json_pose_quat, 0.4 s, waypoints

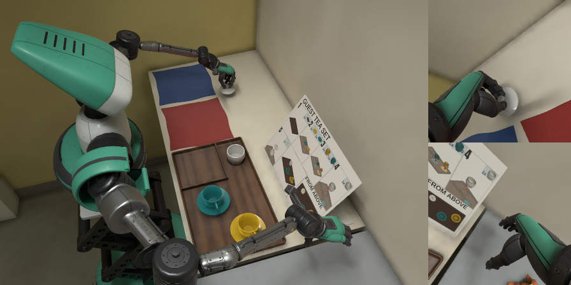R 579 -412 171, 1 1 -100, 100 0 1, 90, tips 15 -6 124, 21 99 126, 4 99 125, -13 99 122, -28 100 105. L 547 489 53, 0 0 -100, -100 -9 0, 10, tips 15 -32 124, 21 -57 126, 4 -56 126, -13 -50 122, -28 -52 109. Base. Camera 193 -795 1142, 13 65 -75, 96 -26 -5
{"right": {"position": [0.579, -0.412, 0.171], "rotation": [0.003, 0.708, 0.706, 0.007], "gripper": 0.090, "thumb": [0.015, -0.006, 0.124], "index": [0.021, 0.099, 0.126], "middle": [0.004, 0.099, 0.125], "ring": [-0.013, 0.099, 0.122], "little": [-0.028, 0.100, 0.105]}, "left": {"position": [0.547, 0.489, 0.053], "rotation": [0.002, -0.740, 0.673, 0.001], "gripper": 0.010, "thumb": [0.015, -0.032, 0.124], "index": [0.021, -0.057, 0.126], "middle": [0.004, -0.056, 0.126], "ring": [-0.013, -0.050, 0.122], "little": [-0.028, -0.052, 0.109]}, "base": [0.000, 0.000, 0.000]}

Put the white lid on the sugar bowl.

{"right": {"position": [0.580, -0.412, 0.170], "index": [0.021, 0.100, 0.126]}, "left": {"position": [0.525, 0.388, 0.067], "rotation": [-0.004, -0.686, 0.728, 0.001], "gripper": 0.000, "thumb": [0.016, -0.044, 0.121], "index": [0.020, -0.050, 0.123], "middle": [0.004, -0.052, 0.124], "ring": [-0.013, -0.049, 0.122], "little": [-0.028, -0.053, 0.109]}}
